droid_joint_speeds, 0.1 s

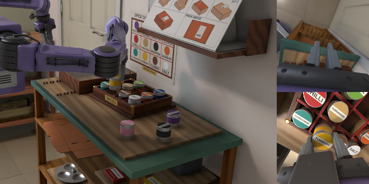R joints 84 41 102 96 -51 -122 51, 522 -162 968, 0 0 -100, 73 -69 0, 49. L joints 155 74 28 113 -56 -95 -26, 479 395 1004, 19 7 -98, 98 8 20, 18. Torso joints 729. Base. Camera -349 -1414 1466, 59 73 -35, 79 -61 5

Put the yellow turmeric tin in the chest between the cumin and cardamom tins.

[0.00, 0.01, 0.00, 0.00, 0.00, 0.01, -0.01, 0.58, 0.00, -0.01, 0.00, 0.00, 0.00, 0.00, 0.01, 0.81, 0.000, 0.000, 0.000, 0.00]
